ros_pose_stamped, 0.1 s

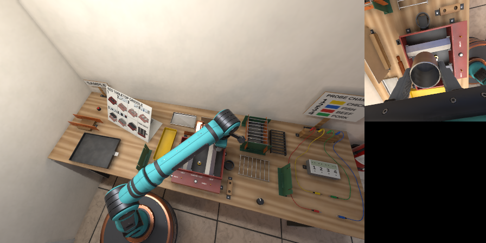R 600 -429 1165, 0 1 -100, -99 -13 -1, 50. Base. Camera 240 -417 1957, 46 24 -86, 35 -94 -7
pose: {position: {x: 0.5995, y: -0.4286, z: 1.1653}, orientation: {x: -0.752, y: 0.659, z: 0.002, w: 0.006}}
gripper: {position: 0.0503}
base: {forward: 0.0000, left: 0.0000, turn_left: 0.000}

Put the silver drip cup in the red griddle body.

pose: {position: {x: 0.6027, y: -0.4929, z: 1.1275}, orientation: {x: -0.745, y: 0.667, z: 0.002, w: 0.002}}
gripper: {position: 0.0408}
